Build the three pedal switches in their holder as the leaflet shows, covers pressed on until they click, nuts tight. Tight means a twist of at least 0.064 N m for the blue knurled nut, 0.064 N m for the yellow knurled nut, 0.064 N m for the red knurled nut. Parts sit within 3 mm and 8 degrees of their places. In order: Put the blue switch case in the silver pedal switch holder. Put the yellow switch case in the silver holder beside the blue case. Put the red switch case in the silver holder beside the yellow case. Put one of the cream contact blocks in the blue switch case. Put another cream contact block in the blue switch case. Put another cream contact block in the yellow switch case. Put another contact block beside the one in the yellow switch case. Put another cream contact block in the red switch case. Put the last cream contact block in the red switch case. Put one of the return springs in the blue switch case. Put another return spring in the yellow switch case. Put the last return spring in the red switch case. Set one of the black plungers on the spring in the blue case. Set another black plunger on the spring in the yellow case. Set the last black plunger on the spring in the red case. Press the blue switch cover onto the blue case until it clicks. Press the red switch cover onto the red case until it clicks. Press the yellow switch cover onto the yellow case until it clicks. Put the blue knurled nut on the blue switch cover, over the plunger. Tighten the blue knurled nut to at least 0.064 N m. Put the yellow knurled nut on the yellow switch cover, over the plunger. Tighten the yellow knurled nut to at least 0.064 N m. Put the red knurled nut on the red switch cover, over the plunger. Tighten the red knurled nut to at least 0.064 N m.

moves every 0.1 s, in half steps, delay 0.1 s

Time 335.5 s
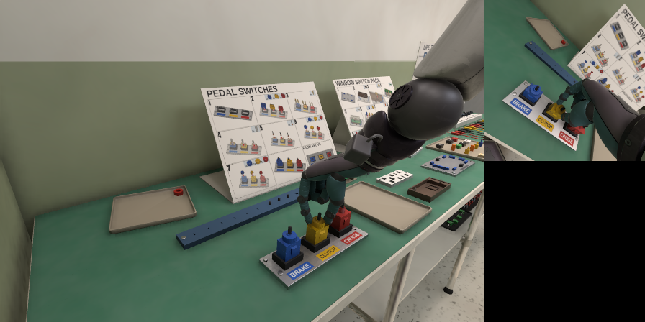C522 R537567347500600499434500575001t504536624i526560625m506545570r490542562l479541556e596437321

Rt510506498i494494497
Rt511507498i494493497
Rt511508497i495492497
Ri497491497
Rt507511497
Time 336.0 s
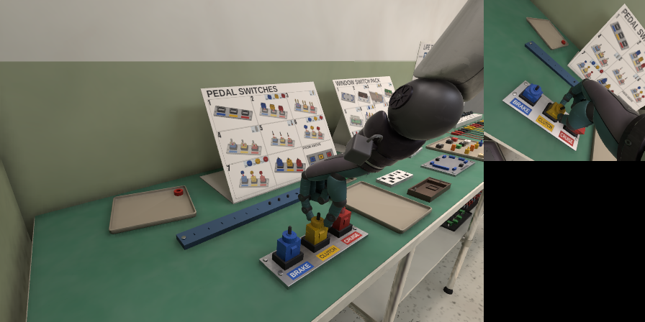C522 R537567347500600499434500575008t513531625i517563625m506545570r490542562l479541556e596437321

Rt502499500i498502500
Rt501496500i498505500
Rt500496500i499505500
Rt495497500i504503500
Rt488501500i510499500
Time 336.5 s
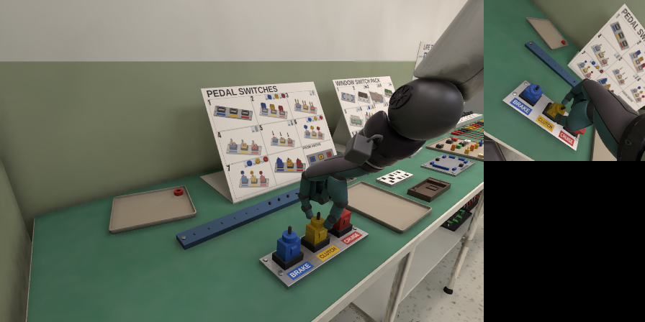C522 R537567347500600499434500575013t516528625i515568625m506545570r490542562l479541556e596437321

Rt485505500i514495500
Rt488508500i511493500
Rt496509499i505492499
Rt504510499i498491498
Rt508511499i494489498
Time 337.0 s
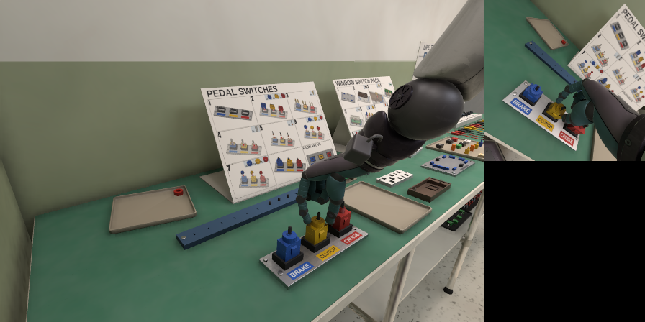C522 R537567347500600499434500575002t501536624i530560625m506545570r490542562l479541556e596437321

Rt509506500i495493499
hold
Rt509505499i496494497
Rt509505498i495493497
Rt510506498i494494497
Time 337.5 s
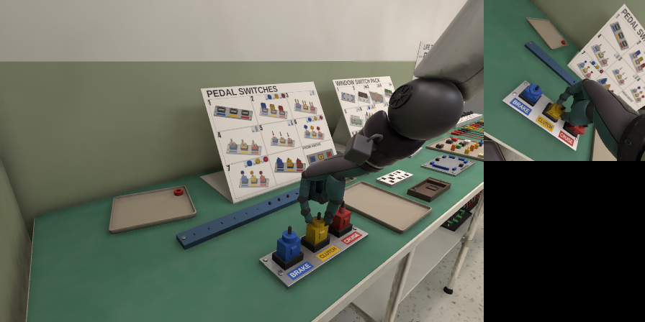C522 R537567347500600499434500575002t505536625i526560626m506545570r490542562l479541556e596437321

Rt511507497i494493497
Rt511508497i494493497
Rt510509497i495491497
Rt508510497
Rt503500500i498501500
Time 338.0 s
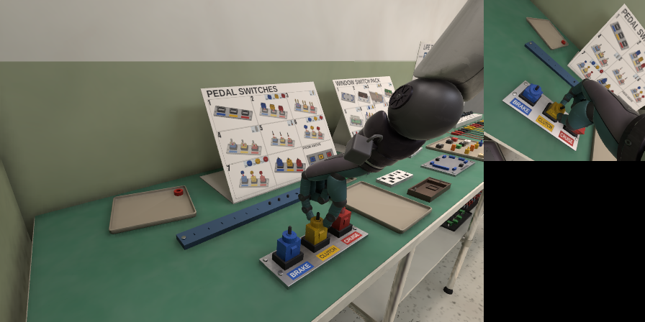C522 R537567347500600499434500575007t514532625i516563625m506545570r490542562l479541556e596437321

Rt502497500i499504500
Rt502495500i499505500
R500500498t498496500i502503500
Rt491499500i508501500
Rt486504500i513496500
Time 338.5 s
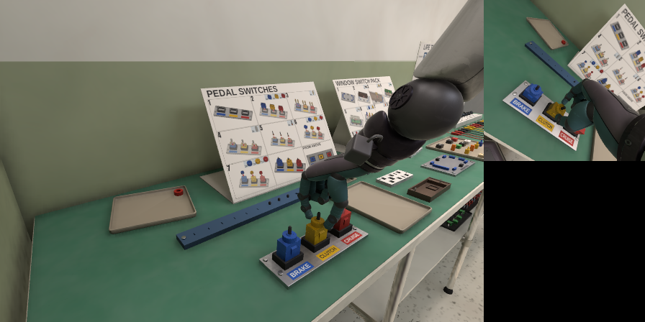C522 R537567347500600499434500575014t515527625i516568625m506545570r490542562l479541556e596437321

Rt486507500i513493500
Rt492508499i507492499
Rt501510499i500491499
Rt507511499i495490498
Rt508510499i494490498
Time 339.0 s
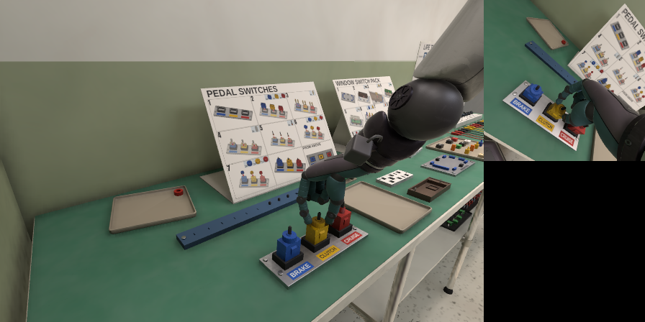C522 R537567347500600499434500575000t502537624i529559625m506545570r490542562l479541556e596437321

Rt508505500i495494498
Rt509505499
Rt510505499i495494497
Rt511505498i495494497
Rt512506498i494494497
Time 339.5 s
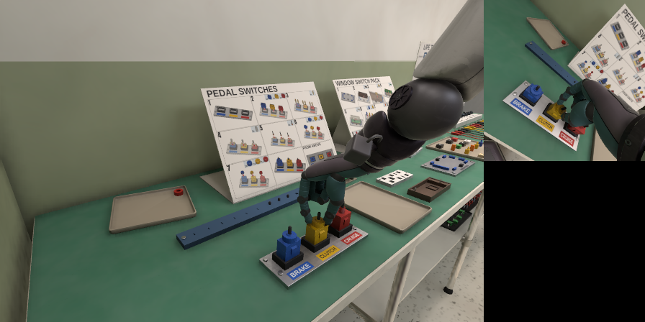C522 R537567347500600499434500575002t504536624i525560626m506545570r490542562l479541556e596437321

Rt512507498i494493497
Rt512508498i494492497
Rt512508497
Rt510509497
Rt507505499i500495499
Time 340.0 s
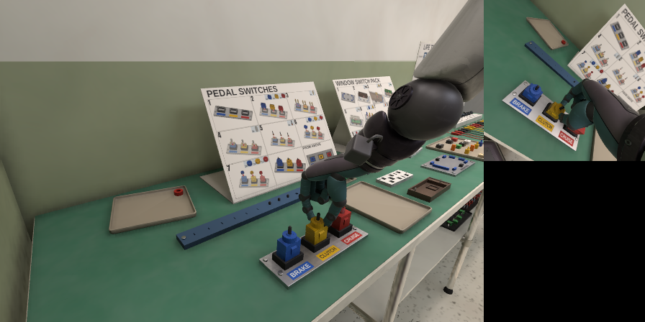C522 R537567347500600499434500575004t512534624i516562625m506545570r490542562l479541556e596437321

Rt504497500i499503500
Rt504493501i499507501
hold
Rt502496500i499505500
hold
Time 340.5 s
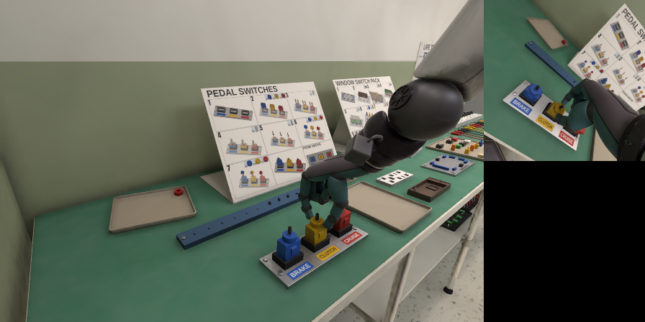C522 R537567347500600499434500575013t516528624i515568626m506545570r490542562l479541556e596437321

Rt499499500
Rt500500501i500499500
Rt499499500m500500502r500500502l500500501
Rt499499500r500498504l500498503
hold
R498498496502498500500m500500502r500500502
R494498492r500500501
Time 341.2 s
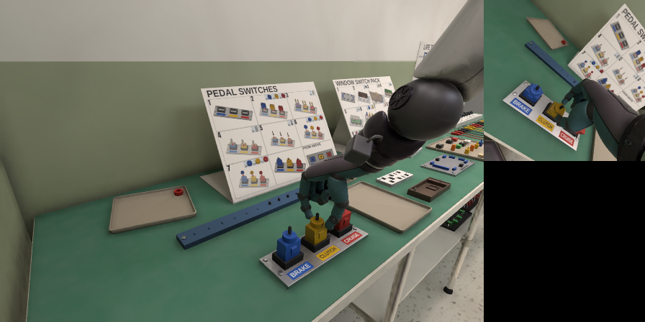C522 R537567347500600499434500575015t515526624i515568625m506545572r490540566l478539559e596437321

R494498492
R496498494m500499501
hold
hold
Rt500505500i500496500
hold
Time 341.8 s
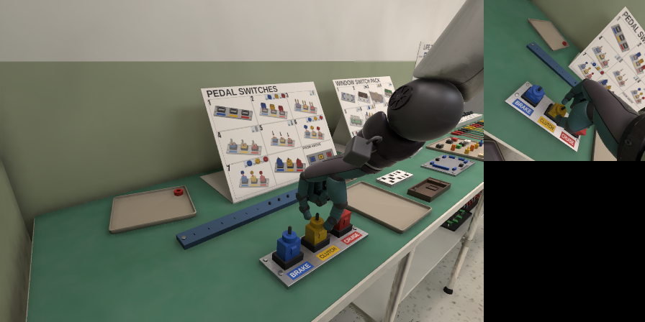C522 R536567346500600500434500575014t515526624i515568625m507544574r490540566l478539559e595437321

Rt500505500i500495500
Rt500499500i500495500
Rt500504499i500496499
Rt501512496i502489496m500500498r500500498l501501498
Rt502520494i503484494m500500497r500500497
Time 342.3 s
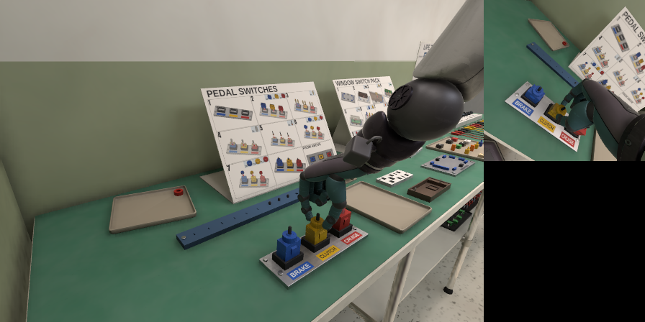C522 R536567346500600500434500575010t515529625i515563626m507544574r490540566l478539559e595436321

Rt502521493i503483494l501501497
Ri503483494m500500497r500500497
R500498500m500500497r500500497l500500498
R500500502m500500497l500500498
R502502504i502482494m500500497r500500497l500500498
hold
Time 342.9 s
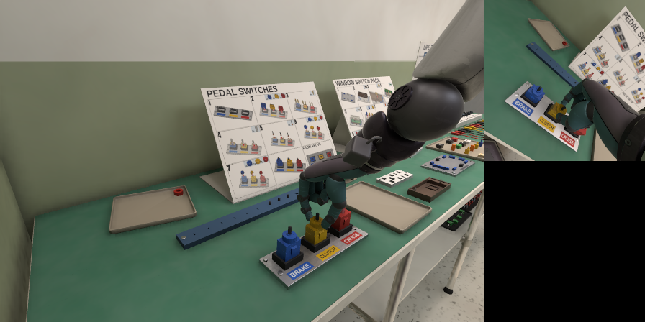C522 R536567346500600500434500575007t515531624i516563625m507544569r490540561l479540555e595437321

R502504502t503519494m500500497r500501497l500501498
R502506500
Rm500500497r500501498l500501498
R500502498
Rm500501498r500501498l500501499
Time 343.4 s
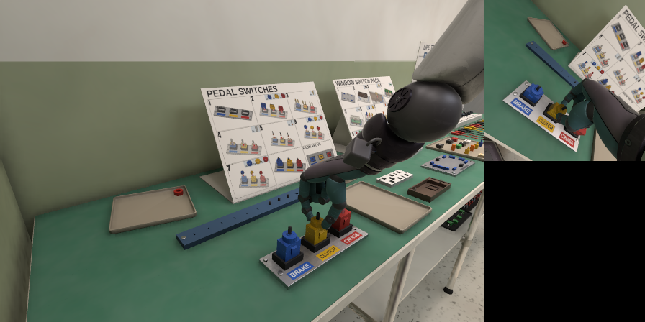C522 R536568347500600500434500575007t515531624i515563625m507544565r490541558l478541552e596437322

R498498498
hold
Rr500501499
hold
hold
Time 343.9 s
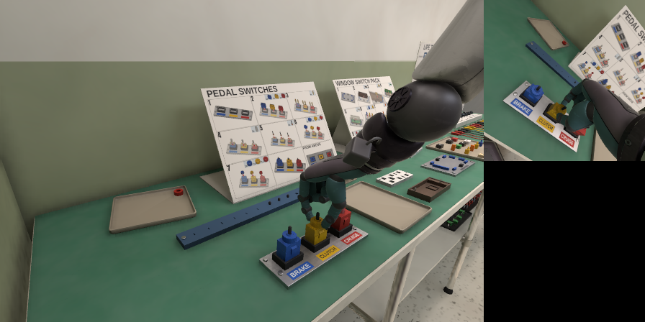C522 R536568347500600500434500575008t515531624i515563625m507545563r490542556l478542551e595437322

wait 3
R500500498502502500500
R502500498502512500500
R502500498500522500500
R500500500500530500500
R500500500500532500500e464494507
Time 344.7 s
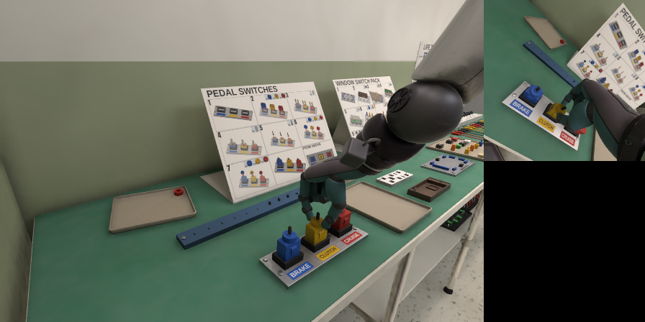C522 R536568346500600501438499578008t515531624i515563625m507545563r490542556l478542551e594437322

R500500500500534500500
R502500498500532500500
R500500498500522498500t506519494r499501500
hold
hold
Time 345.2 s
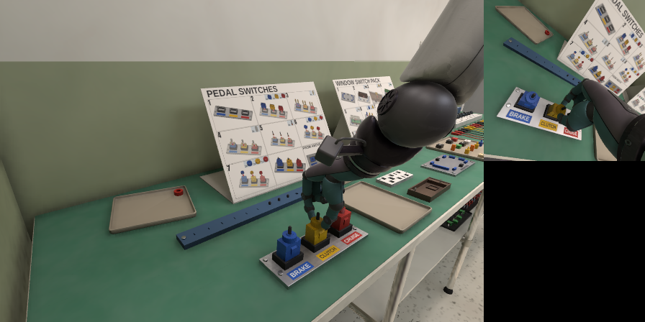C522 R536568347500600500457500590007t512531624i515563625m507545563r490542556l478542551e586436323

R500500498500502500500
Rt508519494i503483494
hold
hold
R498500498500510500500
R498500498500520500500
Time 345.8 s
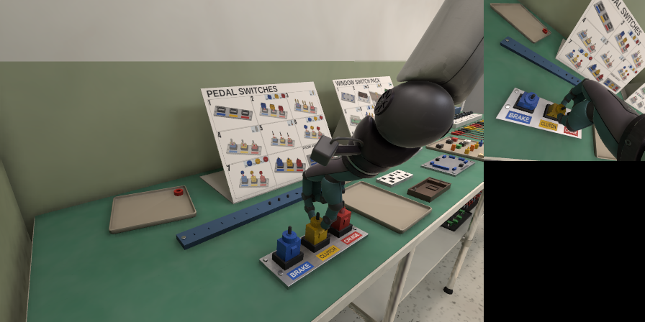C522 R537568347500600500459500591007t513531624i516563625m507545563r489543556l478542551e585435323

R498500498500520500500e486504507
hold
Rt509519494
hold
hold
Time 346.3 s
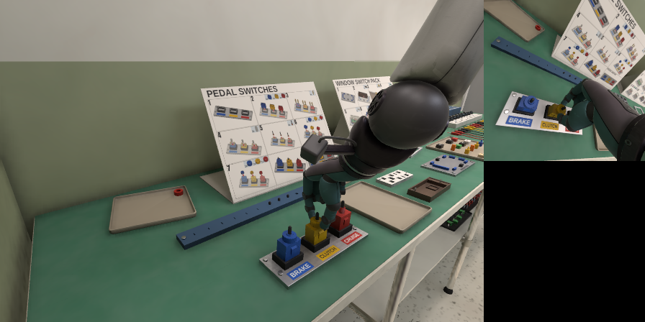C522 R536568346500600500468500595008t513531624i516562625m507545563r489543556l478542551e583435324

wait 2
Rt505510497i501491497
Rt499500500i500499500
Rt500498500i500502500
Rt501496500i500504500
Rt502496500i500505500
hold
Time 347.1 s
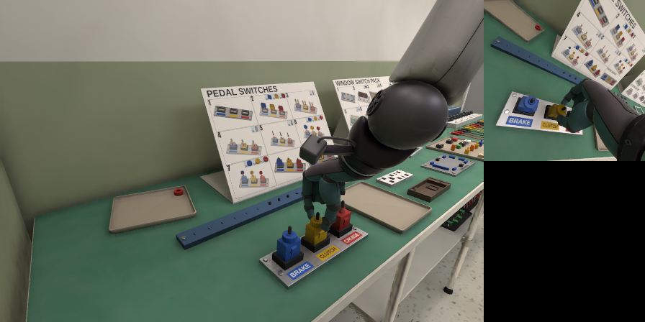C522 R536568346500600500468500595013t513528624i516565625m507545563r489543556l478542551e583436324

Rt501498500m500499504r500498503l500499501
Rm500498507r501497504l501497503
R500488498t501499500i499501500m500498508r500498507l501498505
R500468498t501499500m499500506r500499505l501499503
R496454500m499501504l500500502
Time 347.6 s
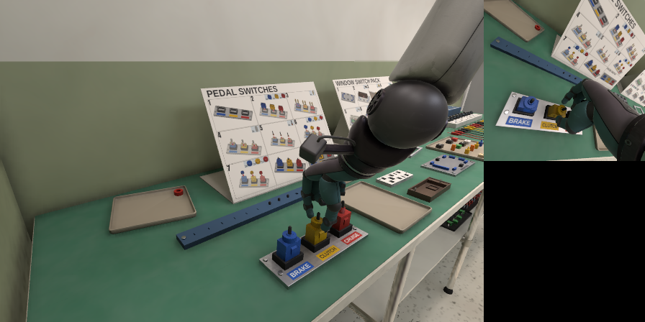C522 R536567347500600500468500595016t514525624i515569625m507543570r490540561l479539555e583435324

R490448502502498500500m500500502r500500502l500500502
R470456511500492500500m500500502r500500502
R445468524500486500500r500500502
R417480539500482500500r500500502l501500502
R398488548500478500500
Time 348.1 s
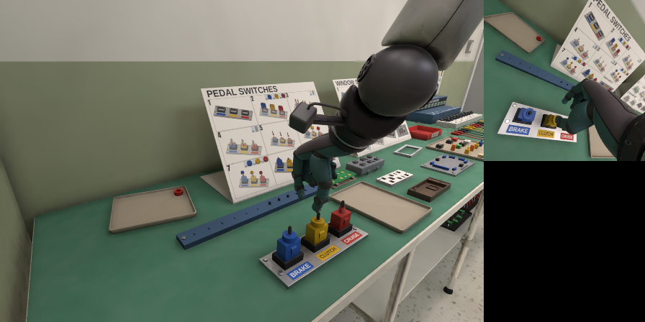C522 R530558349500600500463500593017t514525624i515570625m506543573r490540565l478539558e579426315

R386494552500476502500
R382496553500474502500l500500501e431520521
R382498555500474500500e429524519
R382498555500474500500e420524513
R382498555502474500500e410524506
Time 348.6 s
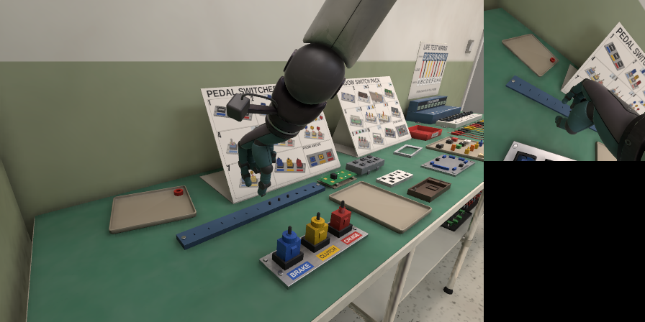C522 R506557361501600500447500585017t514525624i515570625m506543574r490540566l479539560e563429318

R384496557502474502500
R386498560502478502500
R391498566500480502500
R395498574500482500500
R399494582502486500500
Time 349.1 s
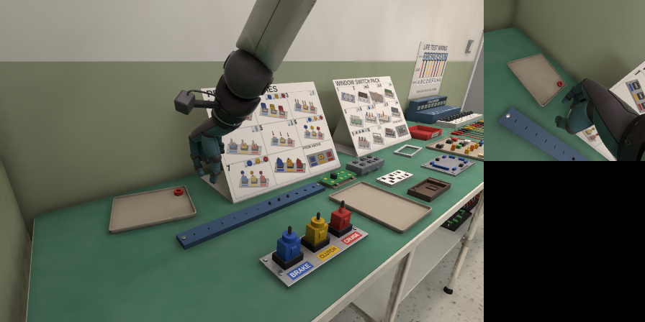C522 R481558375500600500433500574017t514525624i515570625m506543574r490540566l479539560e541435317

R409498586502490500500
R419508589
R437526581
R454548564
R472560541
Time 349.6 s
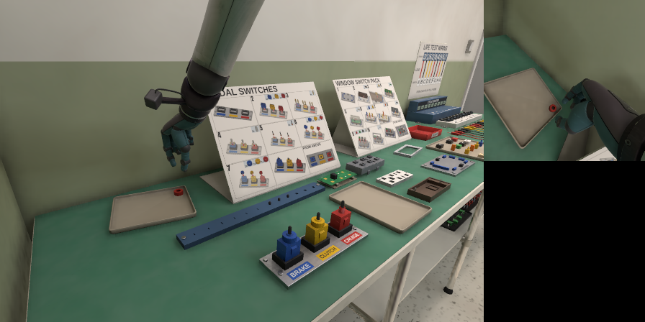C522 R463560393501600500429501570017t514525624i515570625m506543574r490540566l479539560e518450315

R487560523
R496544510
R502524504
hold
hold
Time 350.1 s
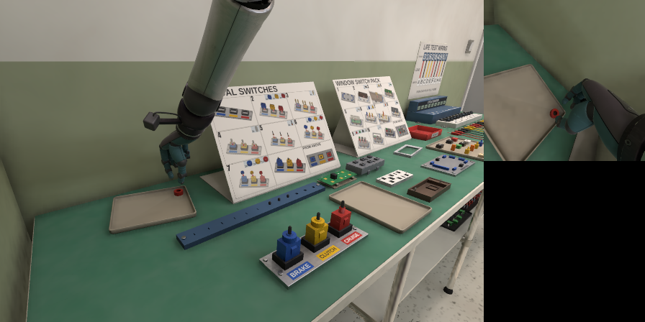C522 R460570397500600500429500570017t514525624i515570625m506543574r490540566l479539560e515462320

R502500498
hold
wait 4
R502500498500498500500t500501500i500497500
R502506500500494500500t501508499i501491498m500501499r500500498l500500498
R502510500500492500500t501503500i501497499m500501501r500500499l501500500
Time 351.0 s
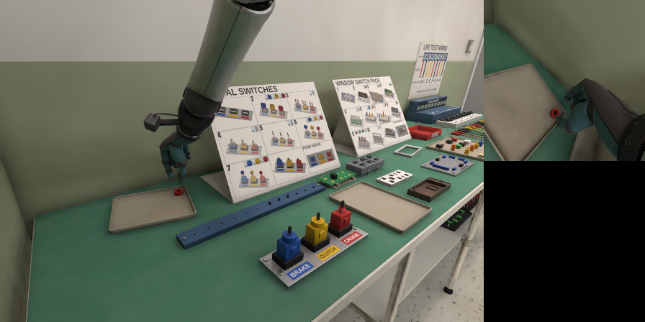C522 R460570397500600500429500570016t515525624i515569625m506543574r490540566l479539560e515462320

R502512500500492500500t500500501i499501500r500500501
R504512500500492500500t500497501i499504501r500500501l500500501
R504512500
R502512500500496502500
R502512500500496502500
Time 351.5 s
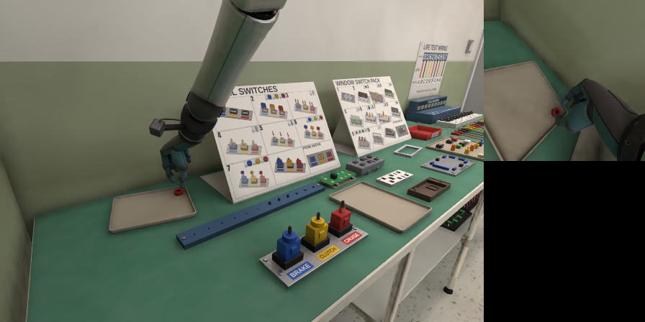C522 R460573397500600500425500566014t515526625i515568625m506544574r490540566l478539560e517464323

R502512500500496502500
R502514498500496500500
R502514498
R502514498
R502512498
